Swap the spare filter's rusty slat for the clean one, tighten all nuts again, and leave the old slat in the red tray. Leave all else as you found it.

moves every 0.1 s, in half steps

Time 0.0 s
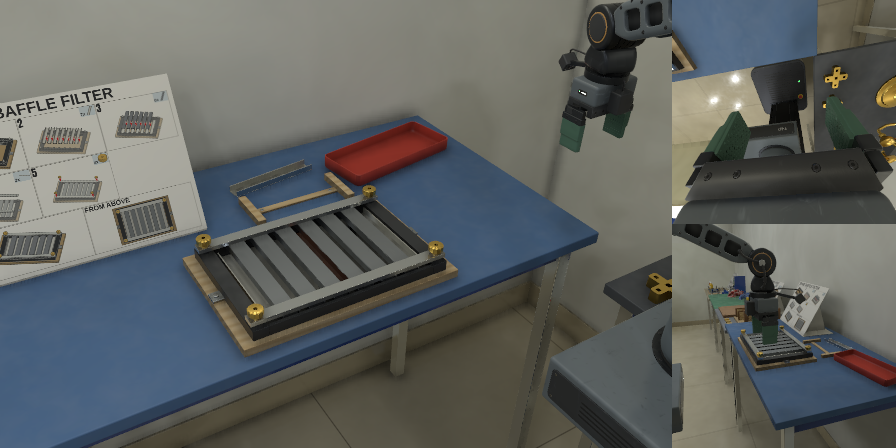C534 R609639523500600501587500550094e630561445

hold
R500500500500530500500
R500500500498576499500
R500500500498604499500
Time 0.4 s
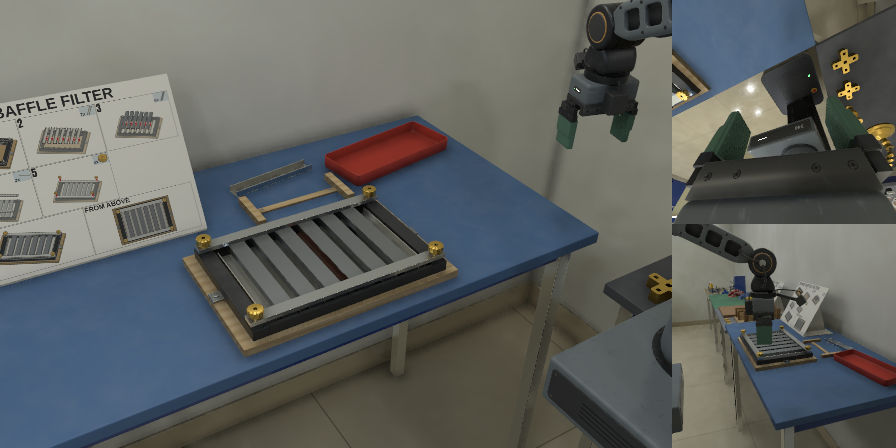C534 R609639523500600500599500515094e630561445

R500500500500610500500
R500500500501610498500
R500500500501612498500
R500500500500612500500
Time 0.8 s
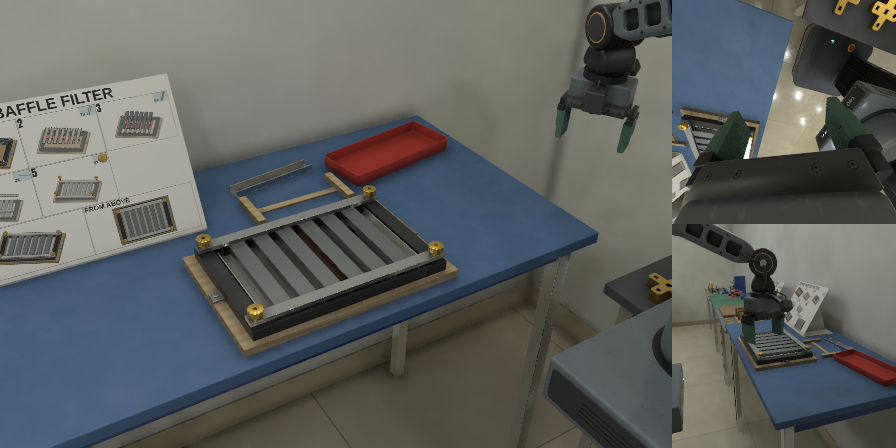C534 R609639523500600500577500436094e630561445

R500498500500612500500
R500498500500612500500
R500500500501612498500
R500500500501612498500
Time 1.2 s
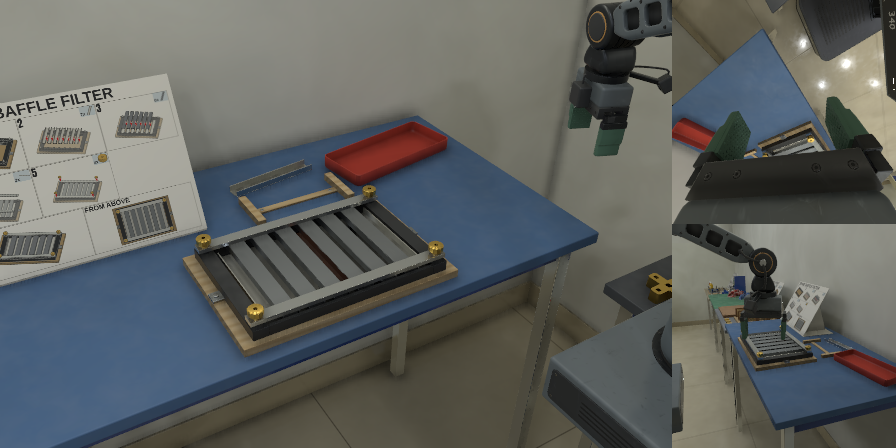C534 R609639523500600500503500400094e630561445

R500500500500610500500
R500500500500582500500
R500500500500536500500
R500500500500508500500
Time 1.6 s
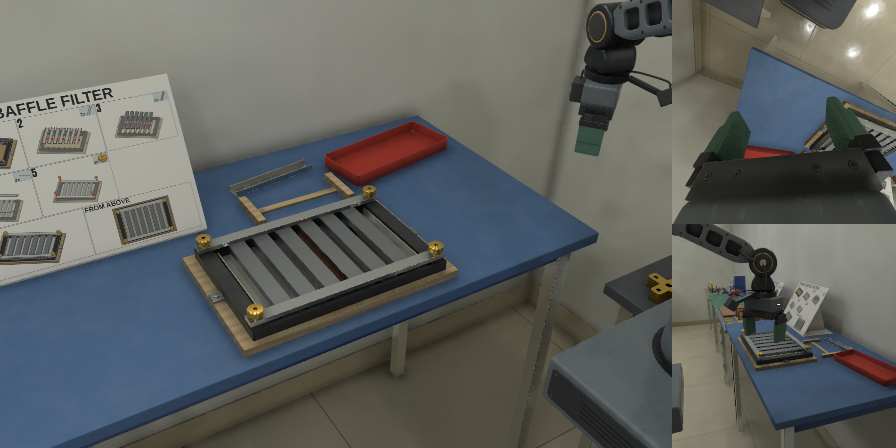C534 R609639523500600500456500410094e630561445

hold
hold
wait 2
Re501510496
R500498500e502518492
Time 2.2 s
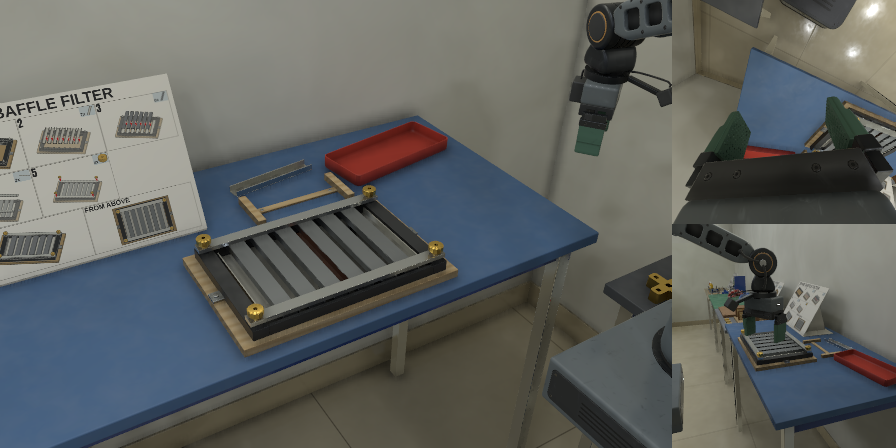C534 R609639523500600500456500410094e630562445

Re502522492
Re502526492
Re502530492
Re503534490
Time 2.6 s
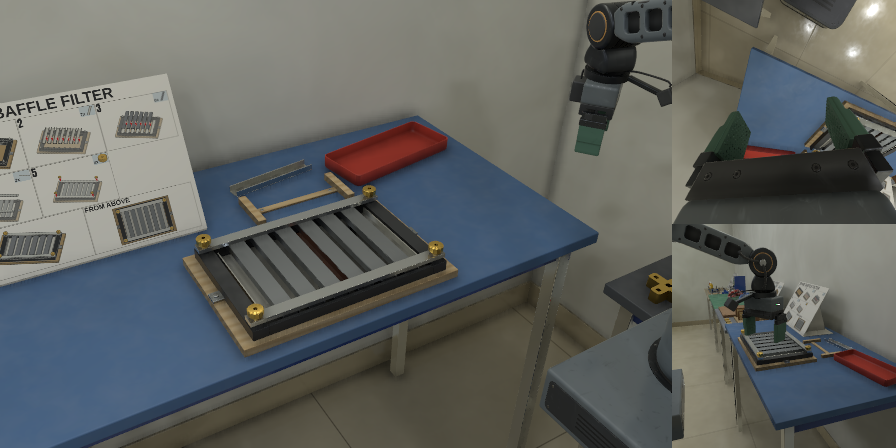C534 R609639523500600500456500410094e631567443

Re502538492
Re502540492
Re502540494
R499500502e502540494
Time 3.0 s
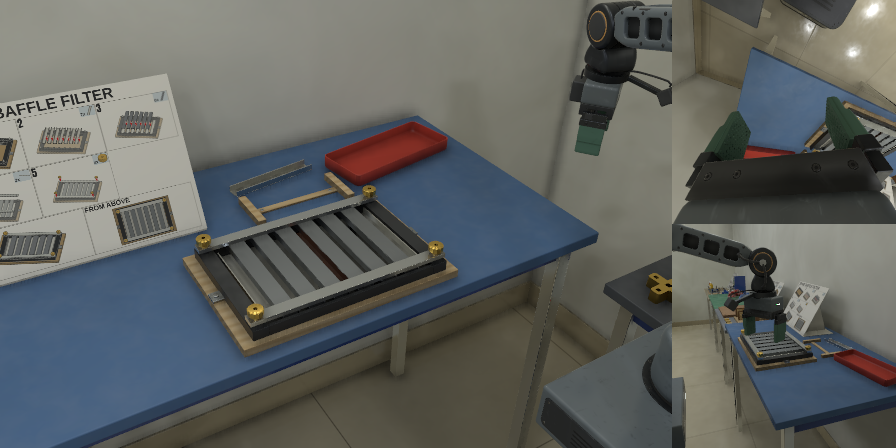C534 R609639522500600500456500410094e631576442

Re501540496
Re501540496
Re501536496
R500502500e501532498
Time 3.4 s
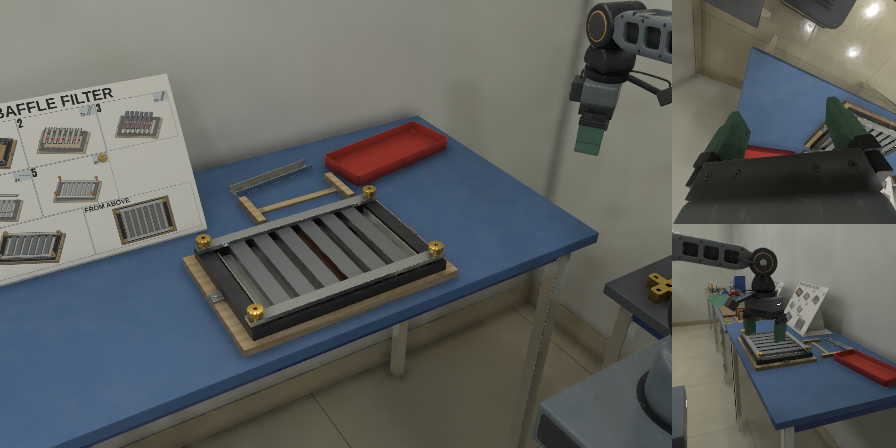C534 R609639523500600500456500410094e631584441

Re501526498
Re500522500
hold
Re500508500
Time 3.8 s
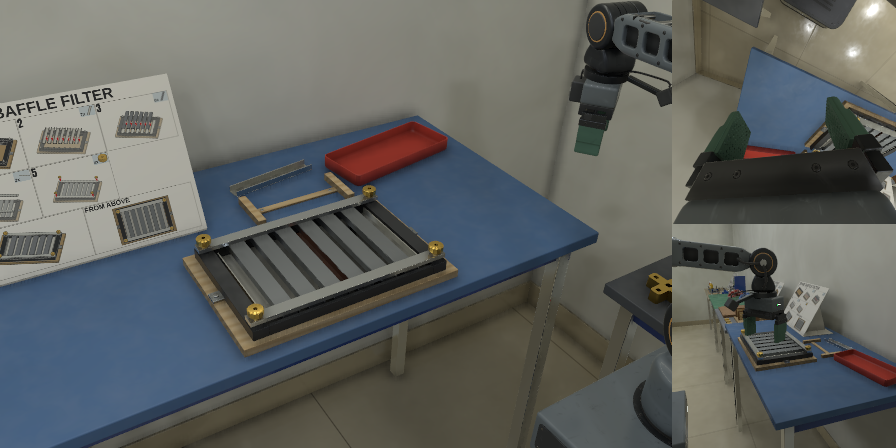C534 R609639523500600500456500410094e631589441

hold
hold
hold
hold
B499500499
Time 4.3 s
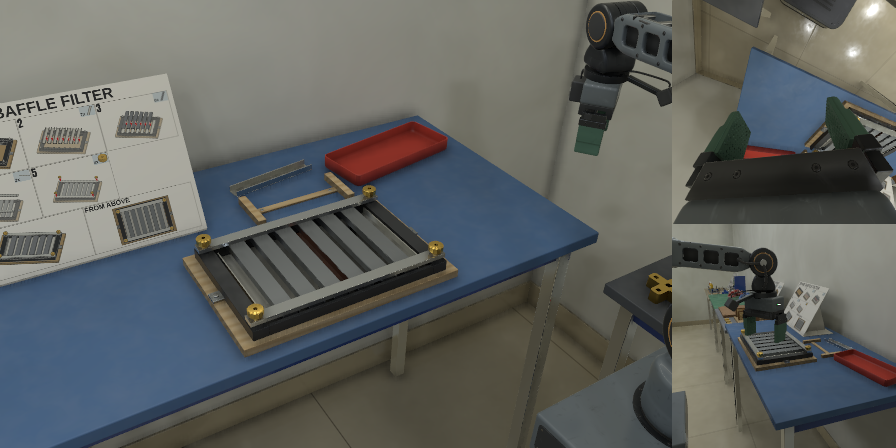C534 R609639523500600500456500410094e631590441

B493500496
B483500490
B473500484
B464501478
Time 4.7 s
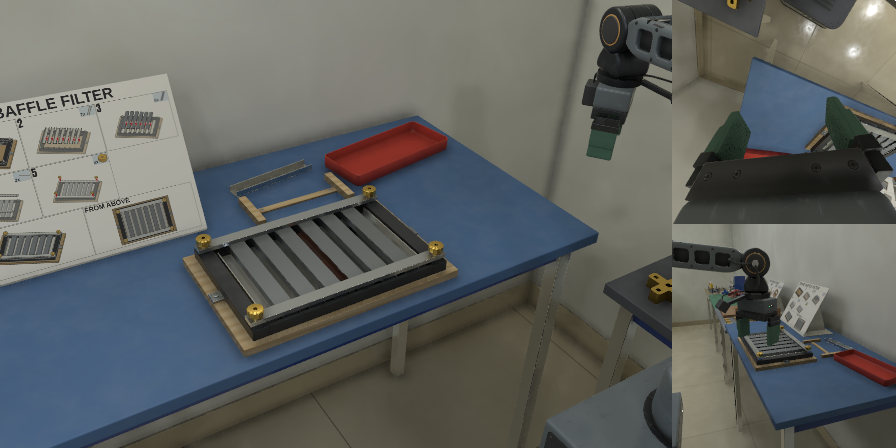C534 R615639518500600500454500411094e635590435

B456501472
R502500499 B448502469
B442502467
B438502464
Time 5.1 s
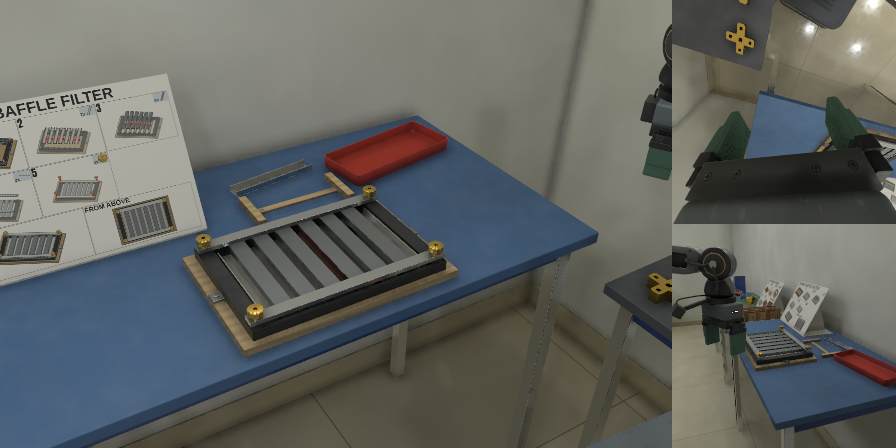C534 R635639500500600500446500416094e647590416

B434502462
B432503460
B432503460
B434502462
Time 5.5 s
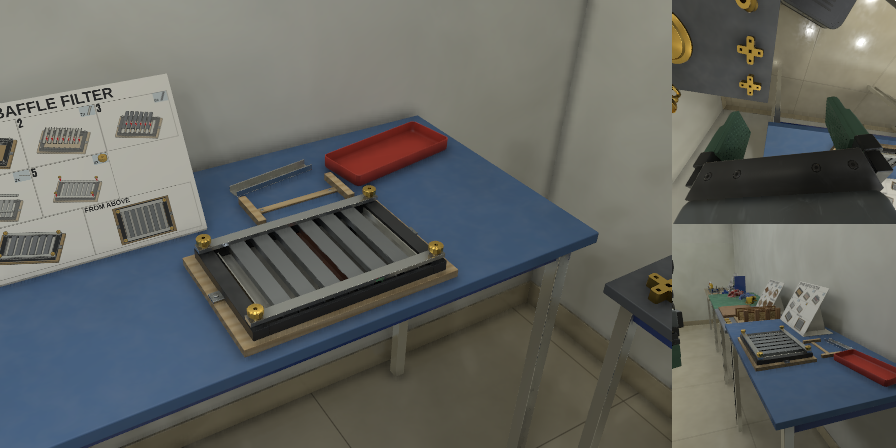C534 R658639474500600500436500423094e660590389

B437502465
R500500500 B441502465
B446502468
B453501473
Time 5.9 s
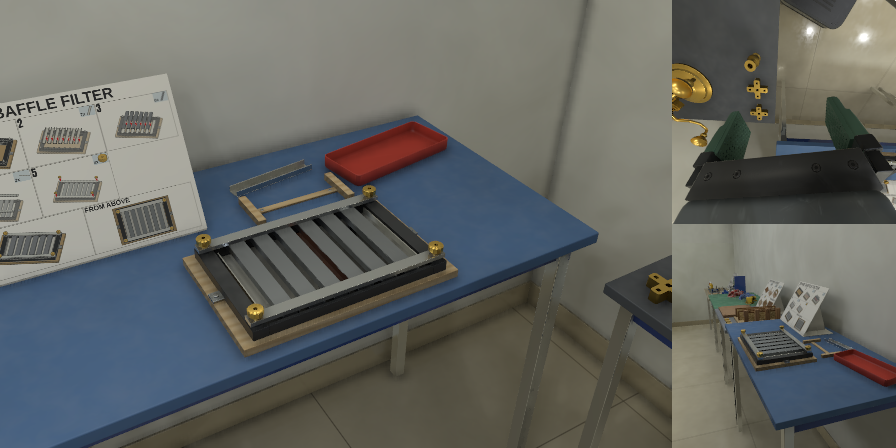C534 R676639449500600500428500430094e668590364

B461501478
B470501483
B480501489
R498500501 B490500496
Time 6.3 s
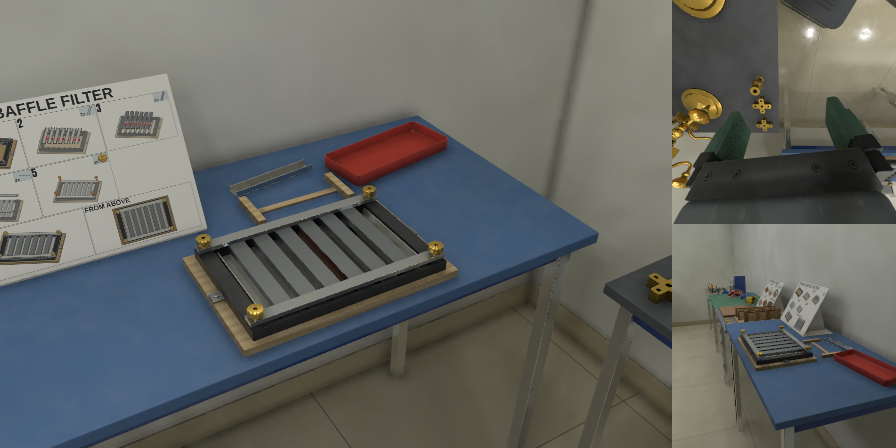C534 R684639434500600500424500435094e672590351

B499500501
B505500508
B511500516
B516501525
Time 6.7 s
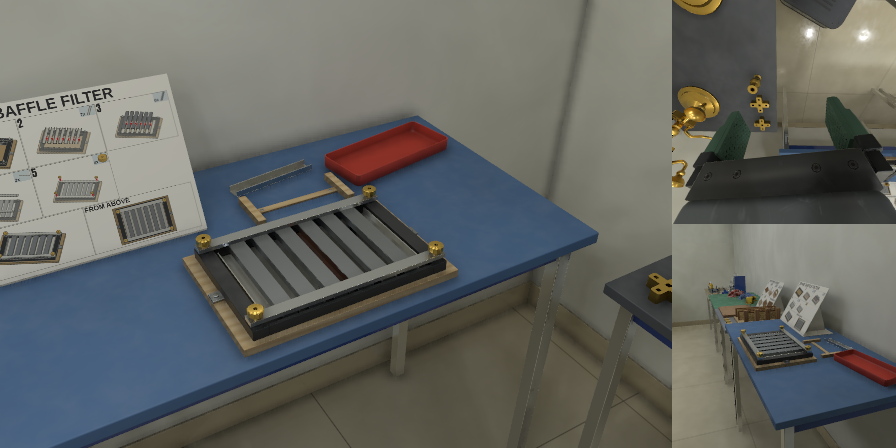C534 R681639436500600500426500433094e671590352

B520501533
B525501540
B529501546
R497502503 B533502553
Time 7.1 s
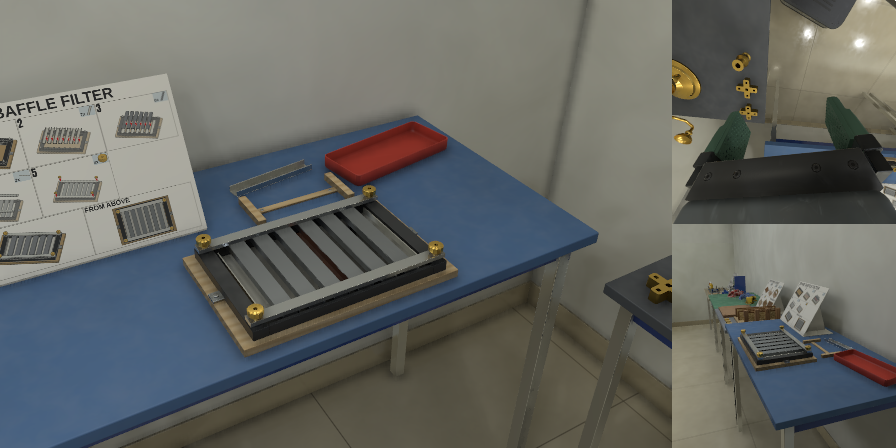C534 R665639447500600500435500424094e666590362

B537502560
B540503565
B543503570
B545503574
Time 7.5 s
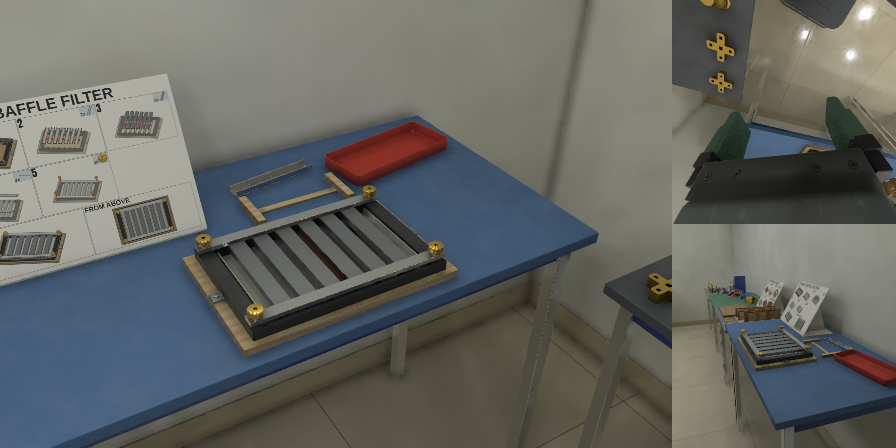C534 R637639460500600500451500413094e655590377

B547503576
B548504580
B549504581
B549504581
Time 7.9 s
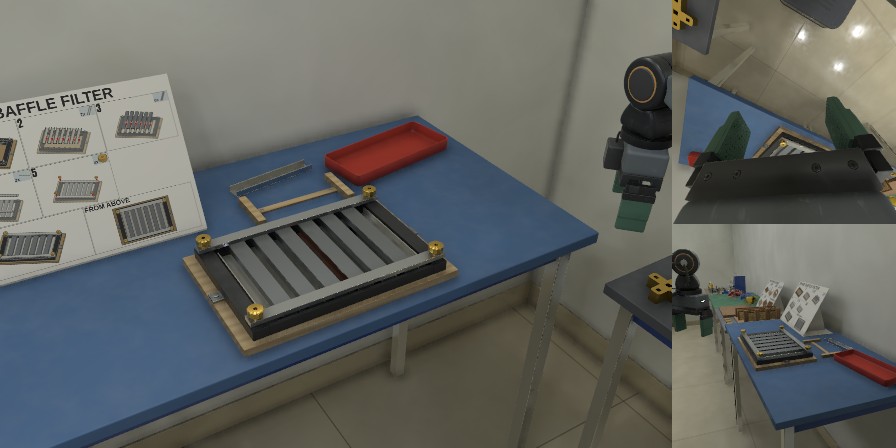C534 R601639468500600500474500403094e638590392

B549504579
B548504579
B546504576
B545504573
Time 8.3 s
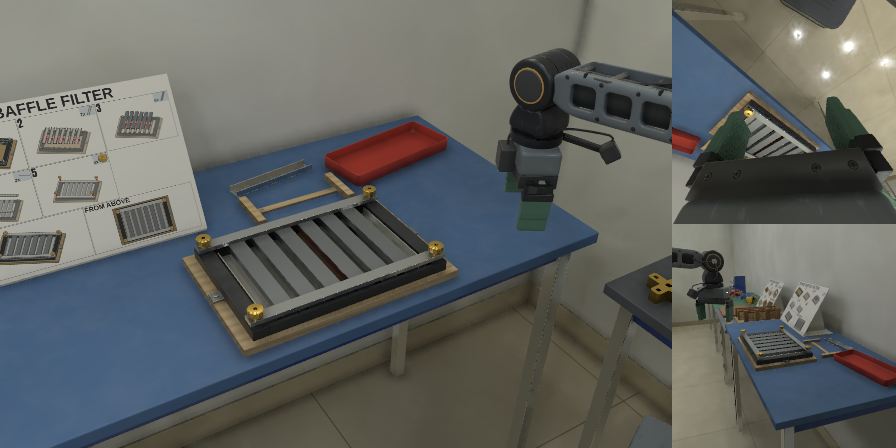C534 R568639468500600500495500400094e618590402

B542503568
B539503563
B536503559
B533502554
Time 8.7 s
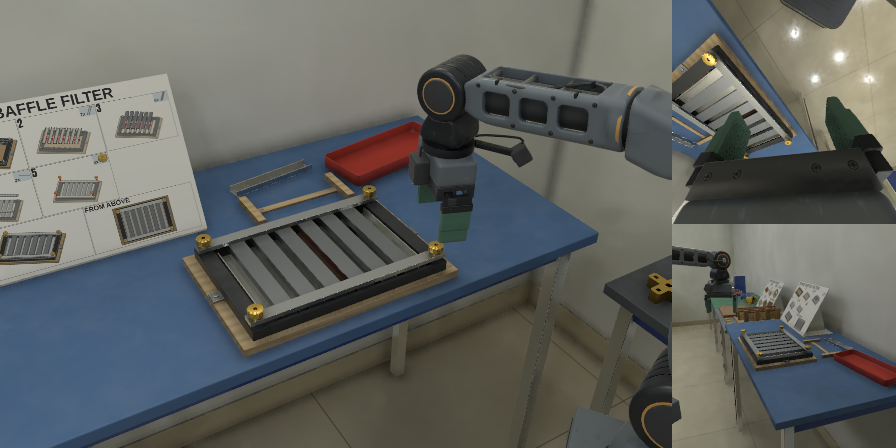C534 R533639459500600500519500402094e600590407

B528502545
B524502538
B519501530
B514501522
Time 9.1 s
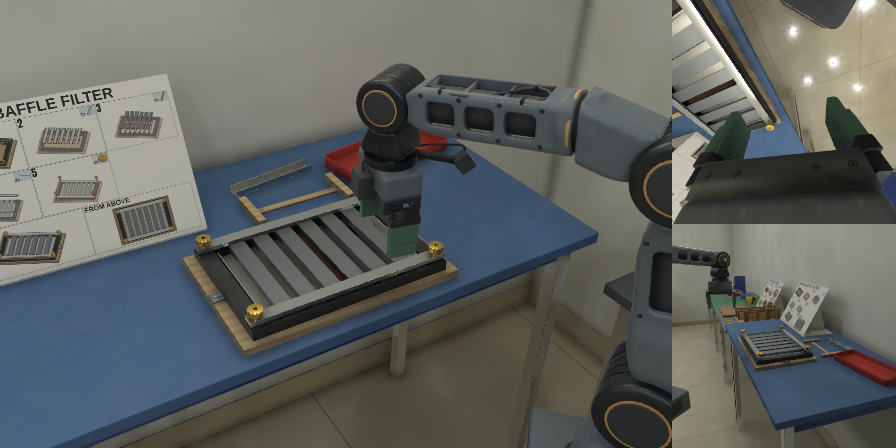C534 R515639452500600500531500405094e588590408

B509501515
R503498503 B505501508
R501500502 B503501499
B507501488
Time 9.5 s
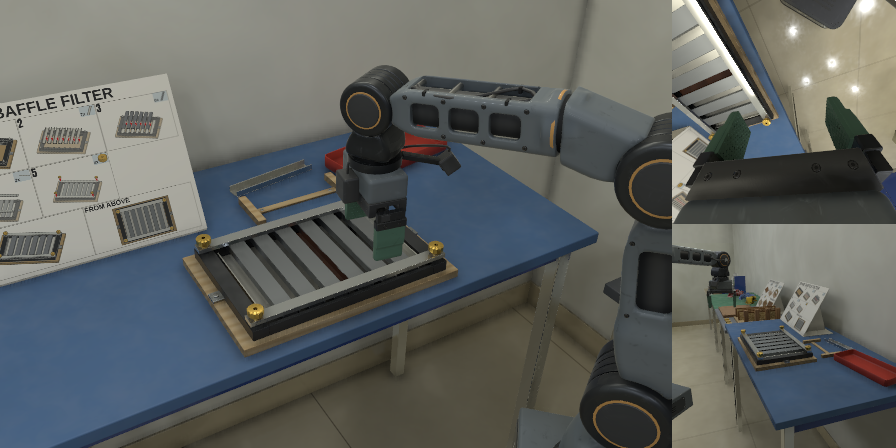C534 R512639451500600500533500406094e585590408

B513501475
R498500501 B520500460
R501500502 B525500446
B530499434
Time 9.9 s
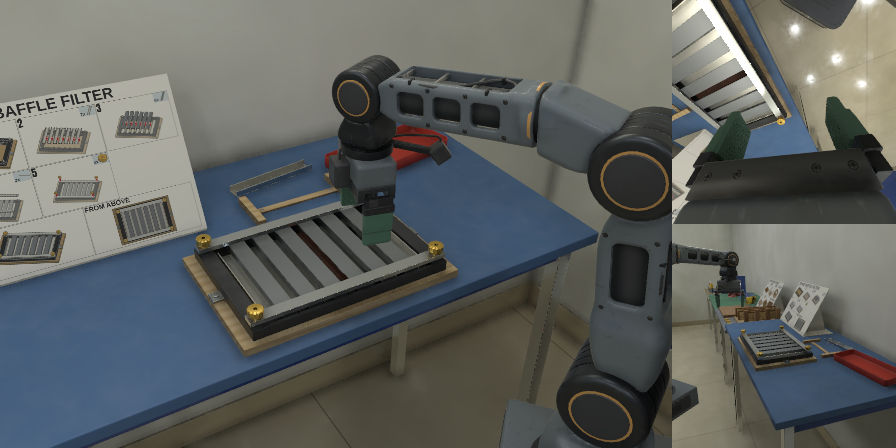C534 R509639461500600500524500403094e578590413

B535498424
R499500502 B538497417
B540497415
B541496414
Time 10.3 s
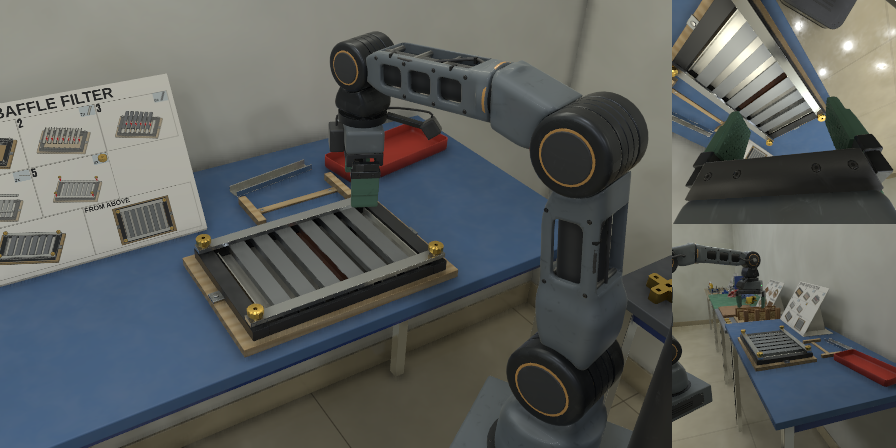C534 R509639486500600500503500400094e567590424

B541496415
B539496419
R502500501 B537496426
B534496433
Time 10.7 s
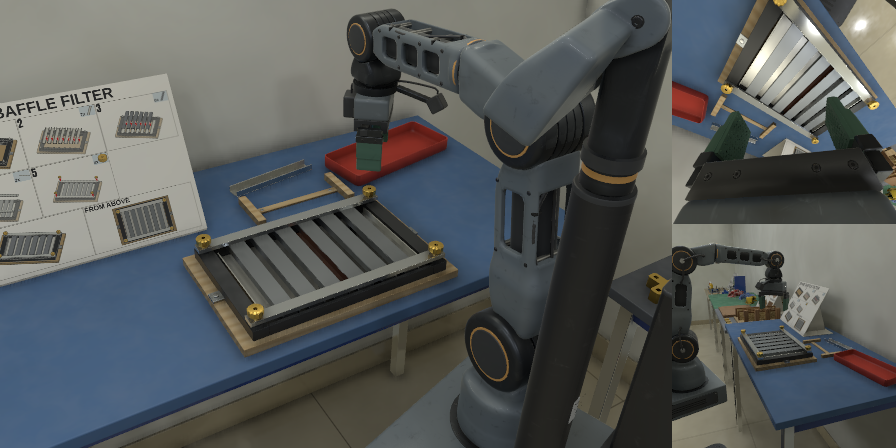C534 R515639509500600500483500402094e557590438

B530497443
B524497455
R499498498 B518498467
B512498480
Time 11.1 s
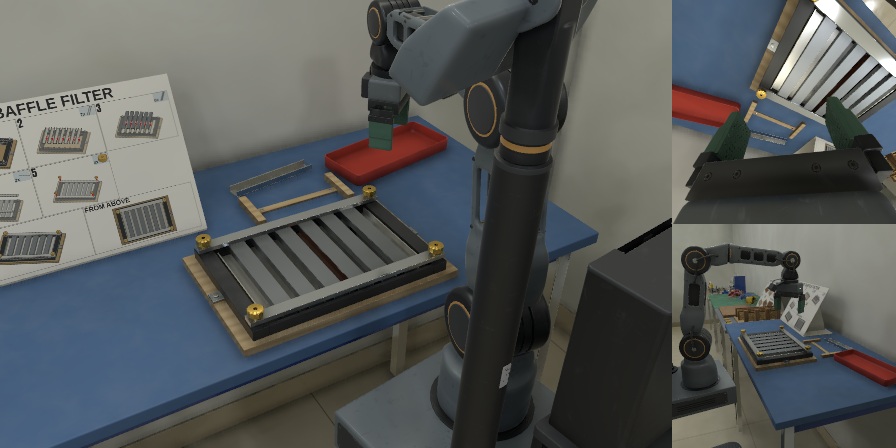C534 R523639528500600500466500406094e553590449

B505498492
hold
R501500498
hold
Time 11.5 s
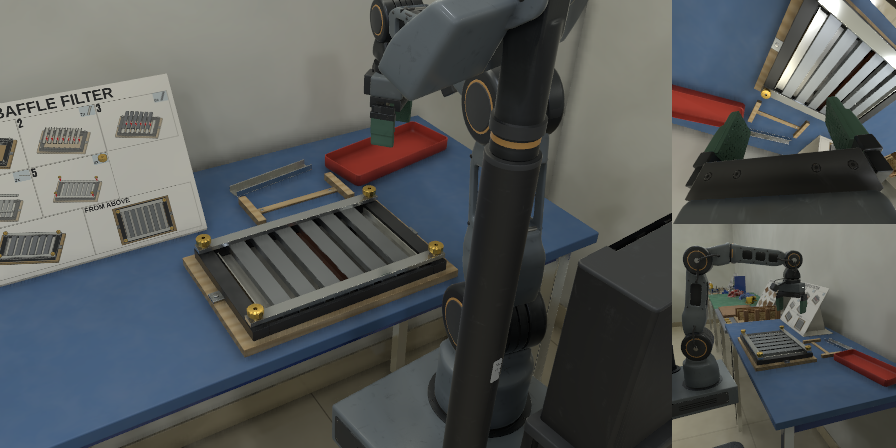C534 R524639529500600500464500407094e553590450

hold
hold
R483500495500500500466 B500500500
R462502489500498500500
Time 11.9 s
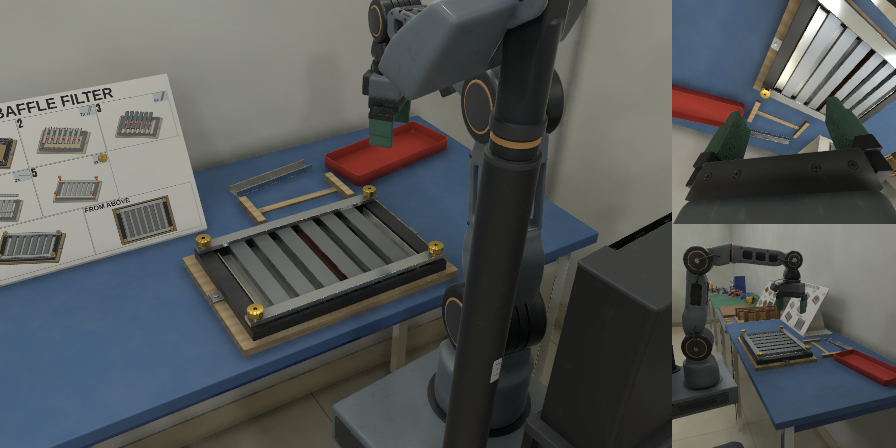C534 R522639529500600500464500407094e553590450

R433504481500496500500
R412504475500496500500
R395504468500496500500
R385504465500496500500
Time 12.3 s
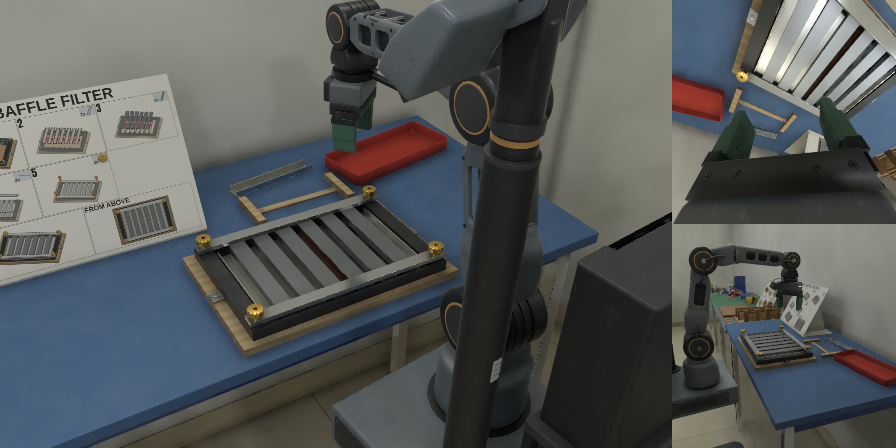C534 R504640524500600500467500406076e549590452

R383504467499494502500
R381506466499494502500
R381506466500496500500
R381506466500496500500
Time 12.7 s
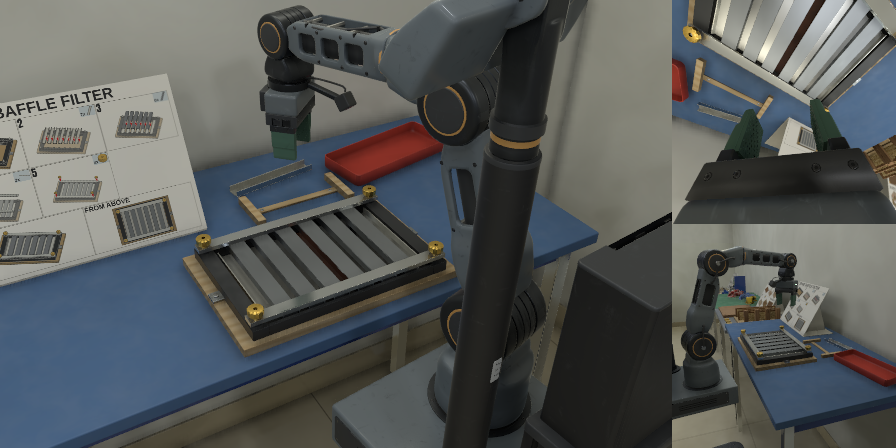C534 R478641516501600500471500404060e539593458

R381506466499494502500
R383506465499494502500
R383506467501496502500
R387514468501496502500
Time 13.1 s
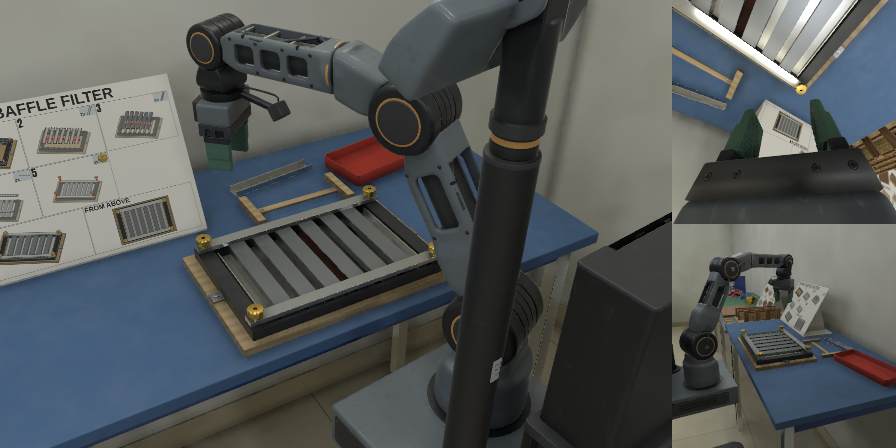C534 R453642509501600500474500403060e523599463

R415542476499496502500
R450568486
R478568496
R494556498
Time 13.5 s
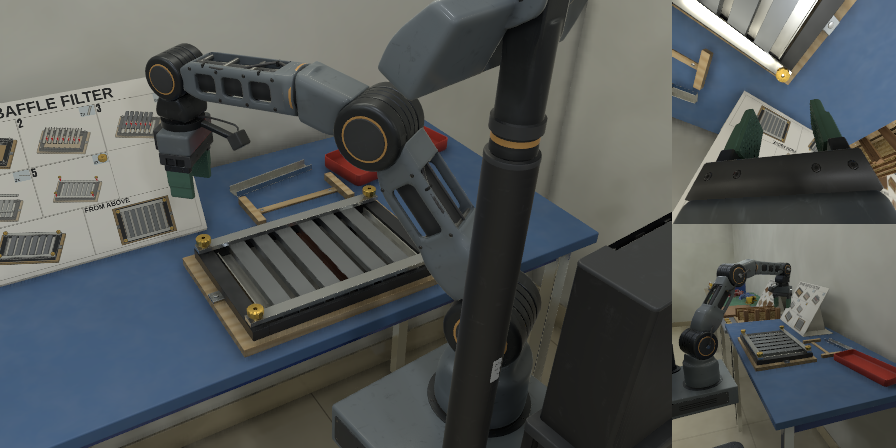C534 R440654505500600500476500403060e514605464

R500534500
R500516500
R499506502
hold
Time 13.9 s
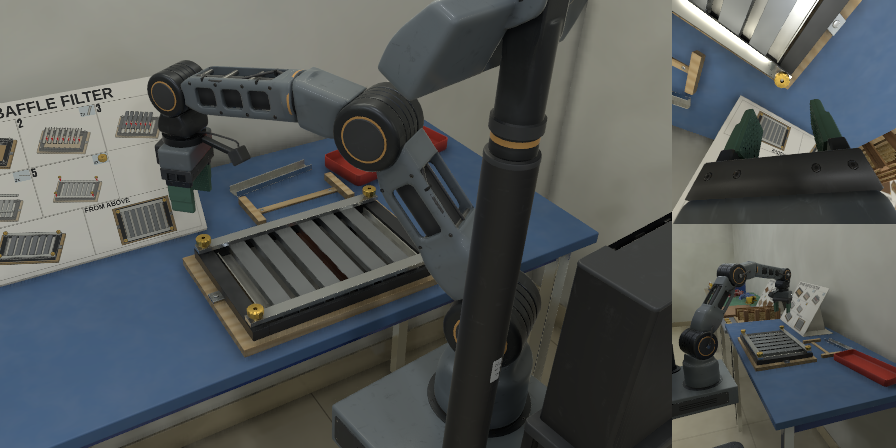C534 R440659505500600500476500403060e514605464

hold
hold
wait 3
R511506497500500500484
R523518494
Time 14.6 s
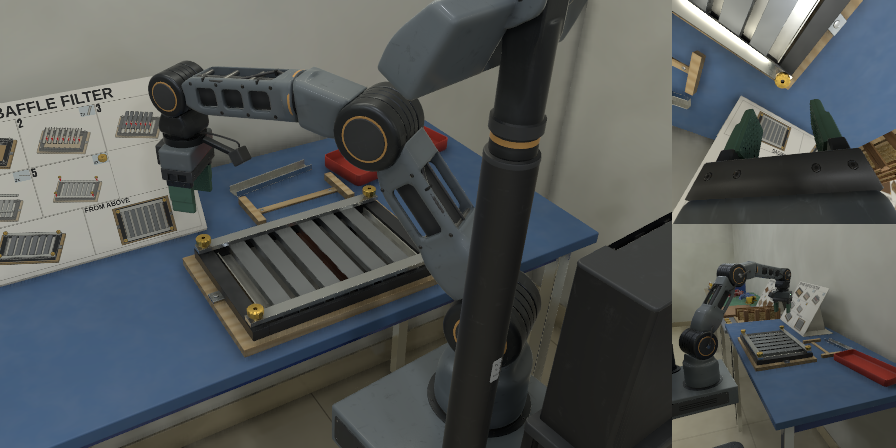C534 R440659505500600500476500403060e515605464

R518540495
R507558498
R500558500
R500546500
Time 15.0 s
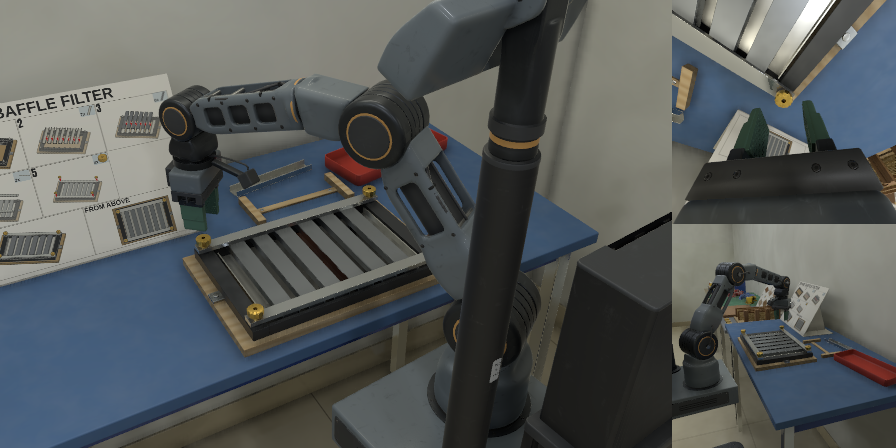C534 R443670504500600500476500403044e516604464

R500530500
R500516500
hold
hold
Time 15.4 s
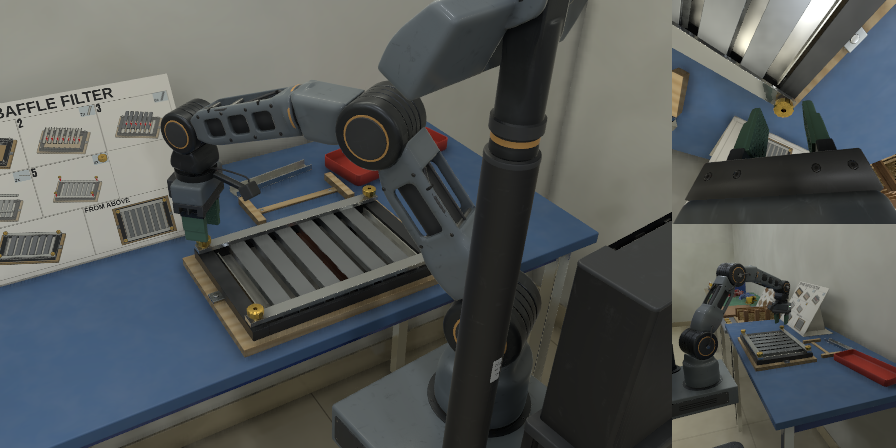C534 R443674504500600500476500403044e515605464

hold
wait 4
R500516500500500500492
R500532500
R500534500
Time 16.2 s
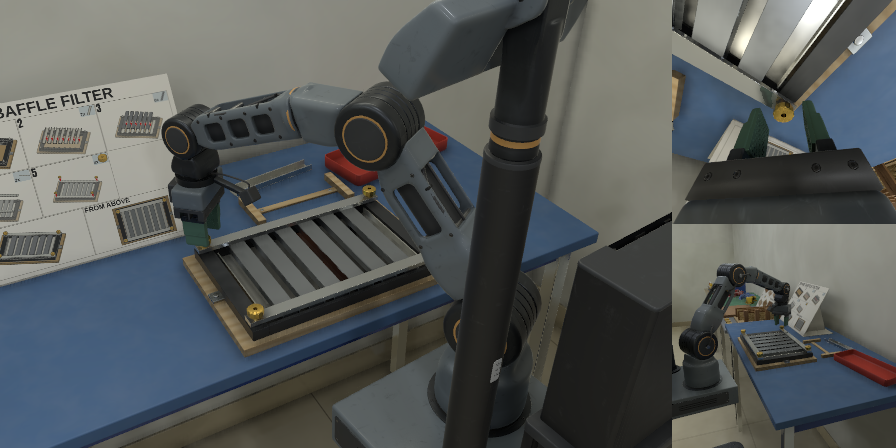C534 R443677504500600500476500403044e514605465

R502526501500500500460
R502516501
hold
hold
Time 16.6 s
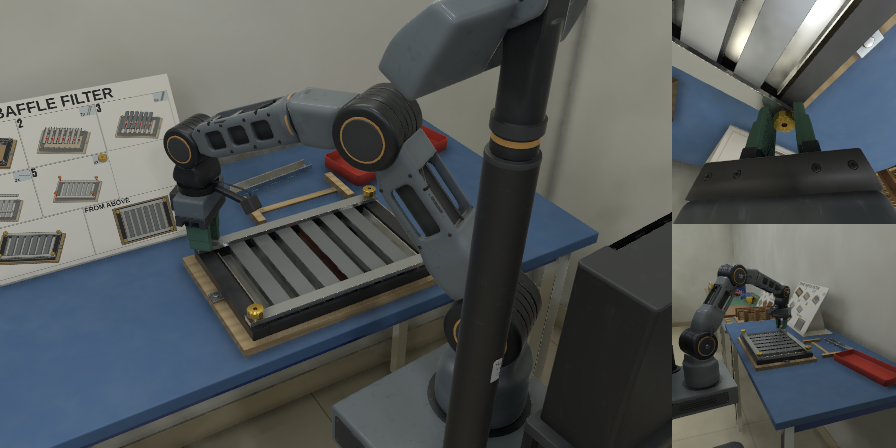C534 R443681504500600500476500403025e514606465

R500506500501492498500
R500506500500454500500
R500504500498410499500
R498504499498390499500
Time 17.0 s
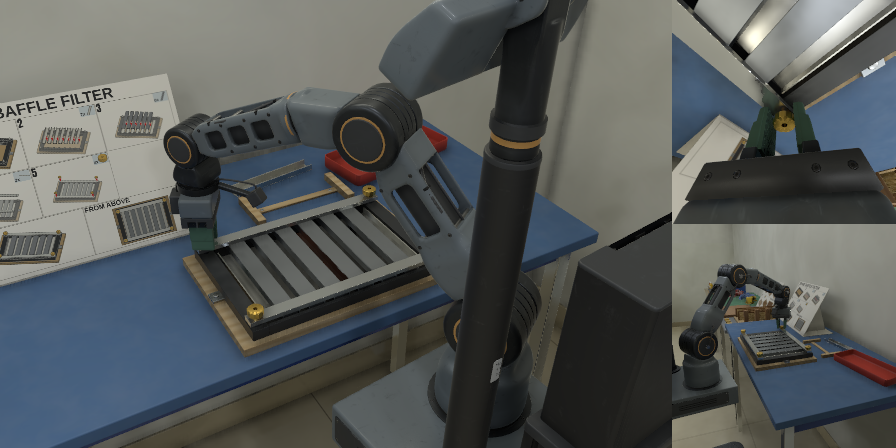C534 R443681505500600501510501400025e514606465

R499504498498386499500
R499504498498386499500
R501504496498386499500
R501504496498386499500
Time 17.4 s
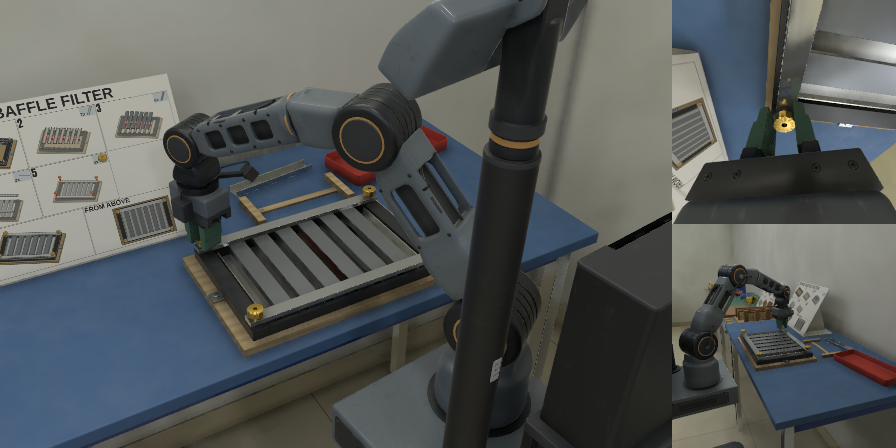C534 R442681505499600501581501442025e514606465

R501504496498384499500
R502504494499384498500
R504504495499386498500
R504504495497386497500
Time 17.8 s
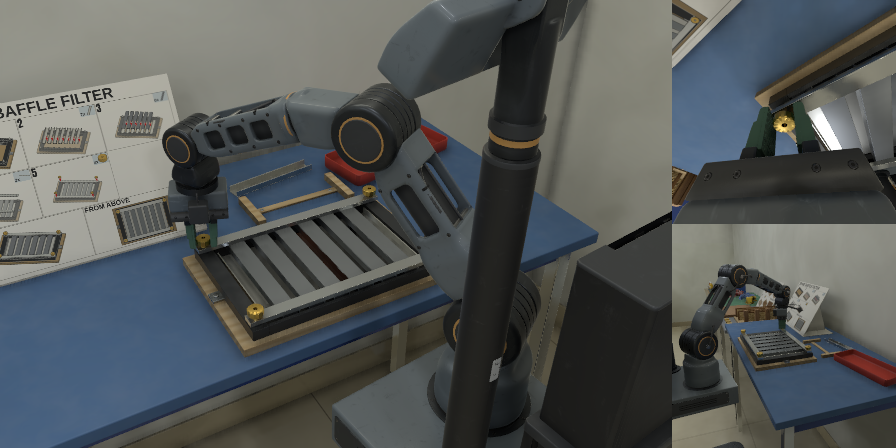C534 R442681505499600501597501524025e513606465

R506504493497386497500
R506504493499386498500
R508504494499386498500
R507504496499384498500
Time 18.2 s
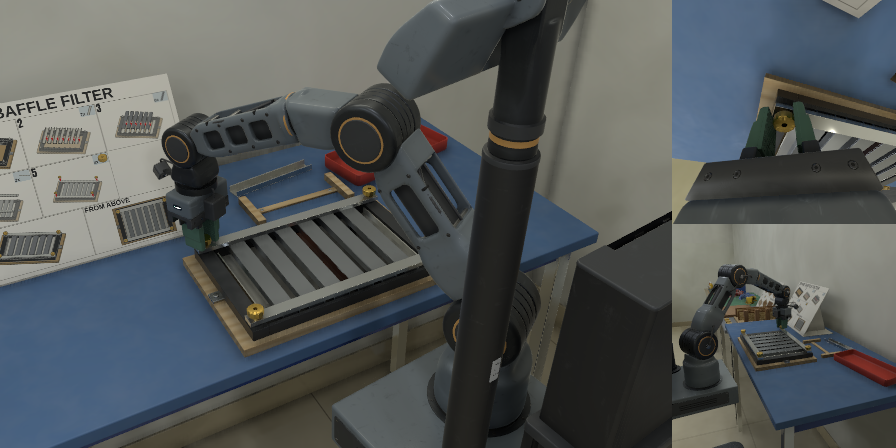C534 R441681505499600501546500589025e513606465

R507504496499386498500
R509504496499386498500
R509504498499386496500
R508504500499386496500
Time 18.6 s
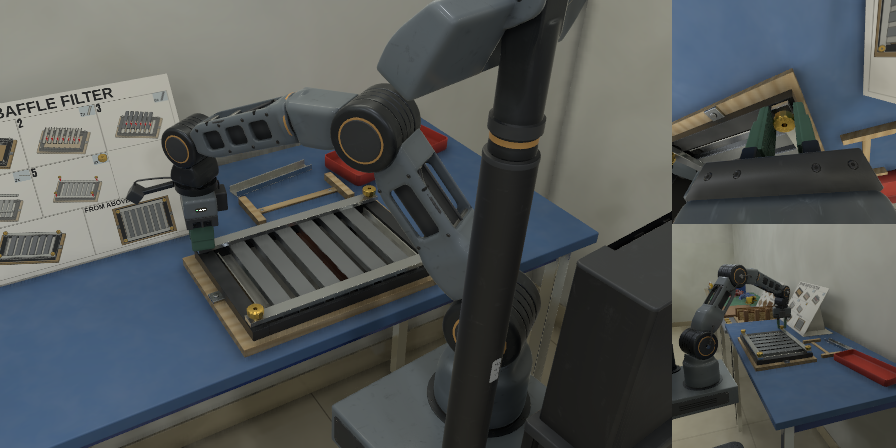C534 R441681504499600500463499593025e513606465

R508504500499386498500
R508504502499386498500
R508504502499394498500
R507504504499432498500
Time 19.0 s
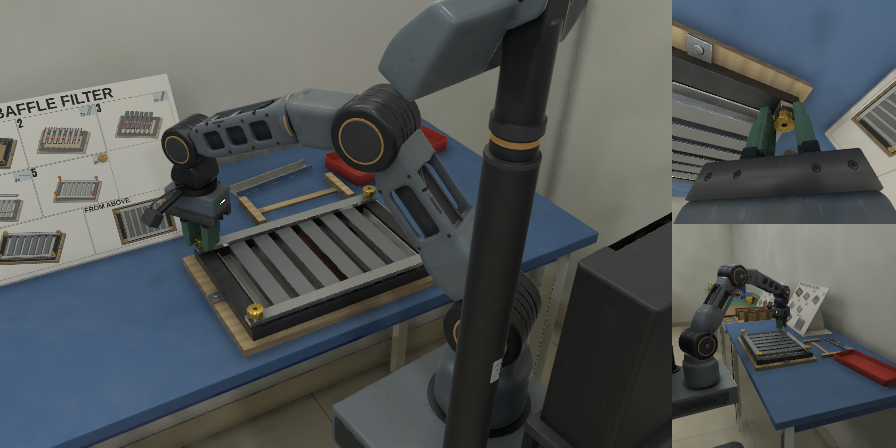C534 R442680504499600500406499535025e513606465

hold
R505504504501496498500
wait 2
R505504504501500498510
R505504504501500498508
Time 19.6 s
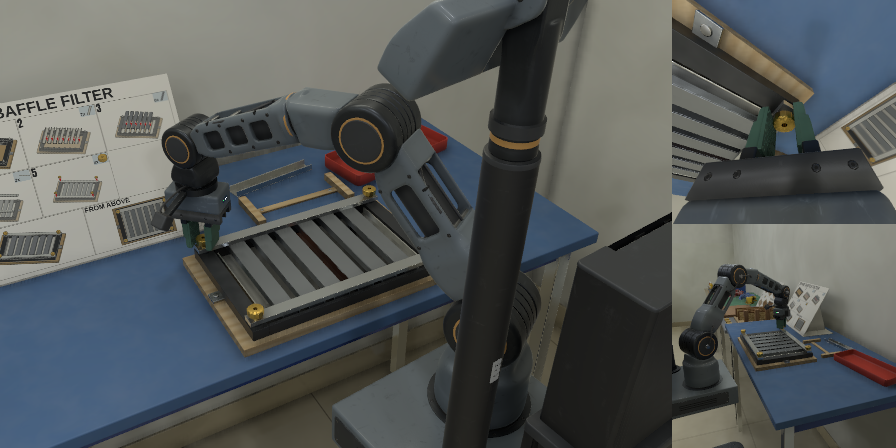C534 R442680504499600500403499524025e513606465

hold
hold
R500500500500508500500
R500500500500550500500
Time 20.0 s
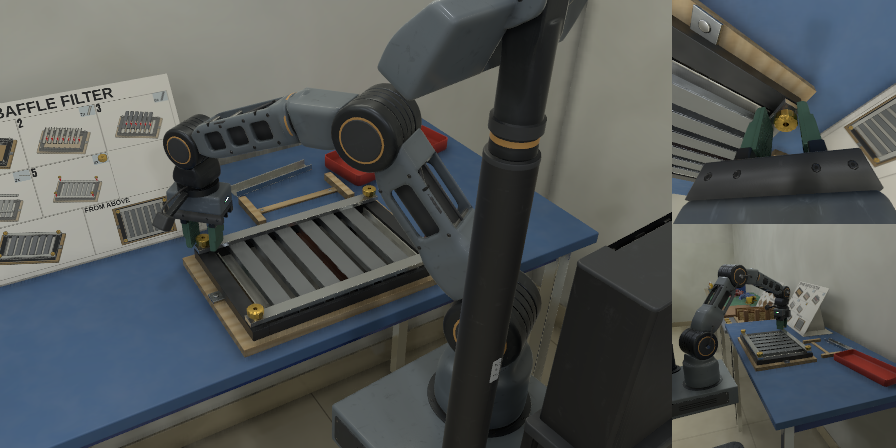C534 R443681505500600500404500527033e513606465

R500500500501594498500
R499500498501612498500
R498500499502616501500
R499500502502618501500
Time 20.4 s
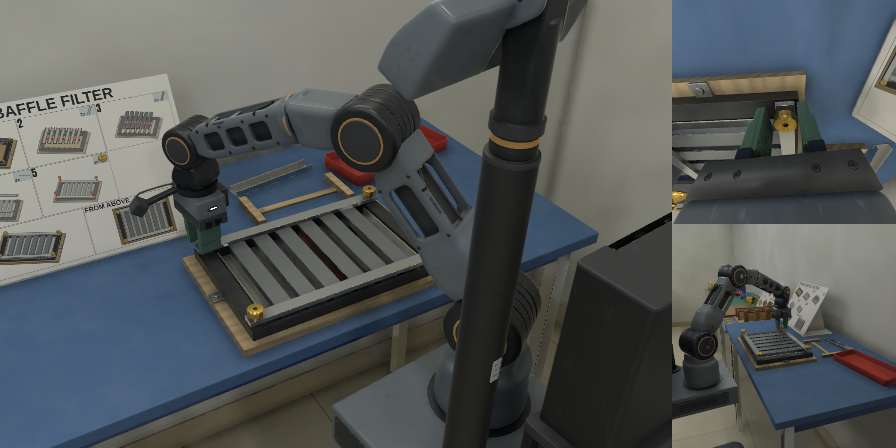C534 R442681504500600500450500587033e513606465

R501498502500618500500
R500500500500618500500
R500500500500618500500
R500500500501616498500
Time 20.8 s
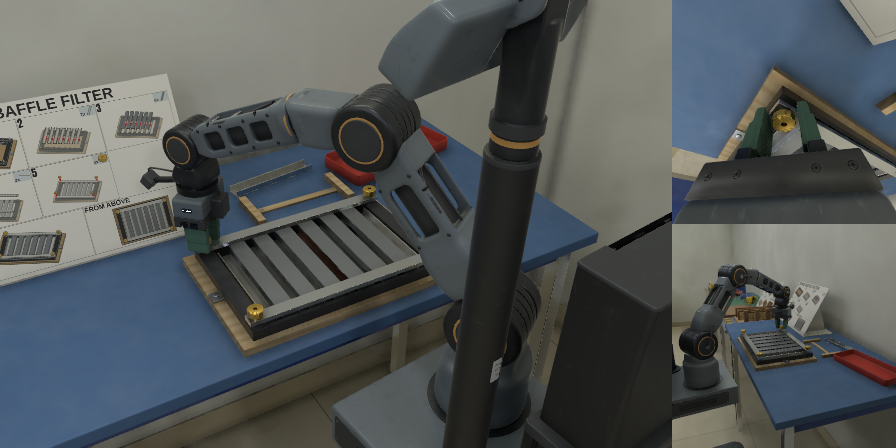C534 R442681504500600500537500593033e513606465

R500500500501616498500
R500500500502618501500
R500500500502618501500
R500498500500616500500
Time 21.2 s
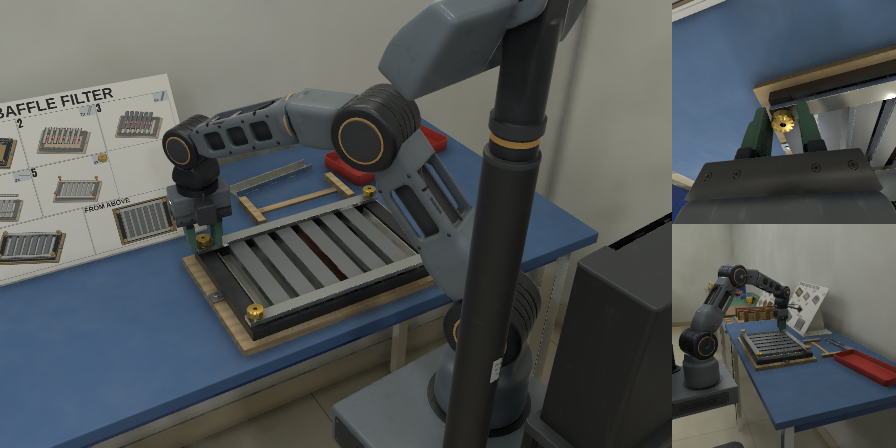C534 R442681504500600500595500530033e513606465

R500500500500616500500
R500500500502618499500
R500500500502618499500
R500500500500618500500
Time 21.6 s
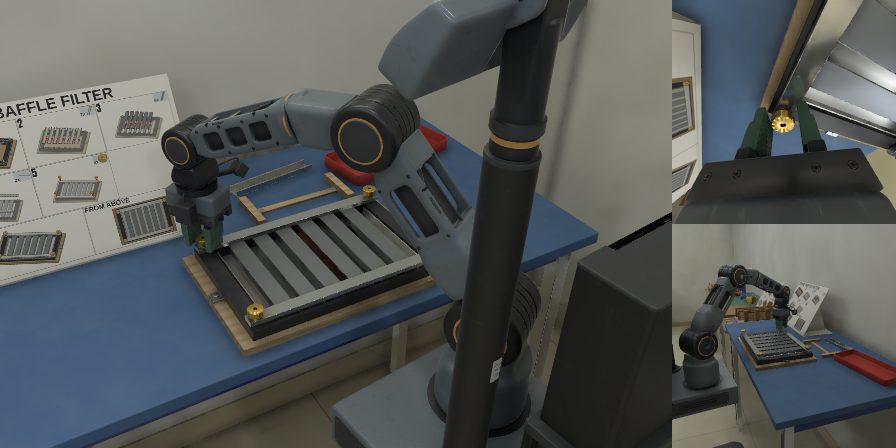C534 R442681504501600500589500455033e513606465

R499500502500618500500
R499500502502618501500
R500500500502608501467
R501498498500568500500
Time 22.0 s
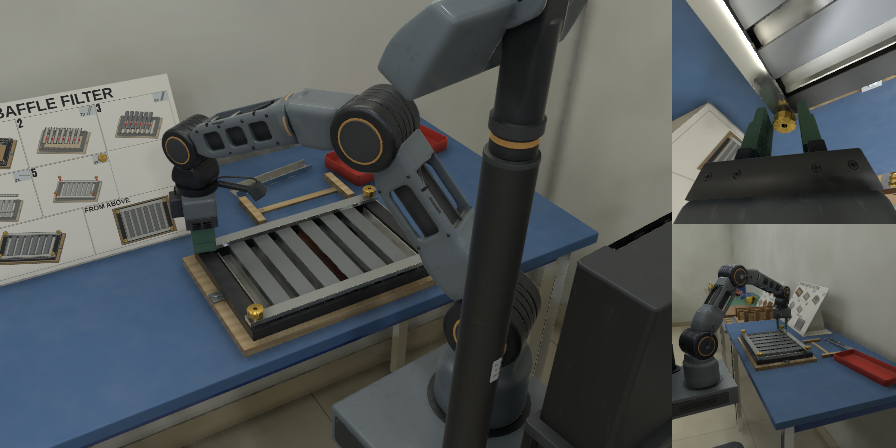C534 R442681505500600500512500401033e513606465

R500500500500524500500
hold
R500500500
hold
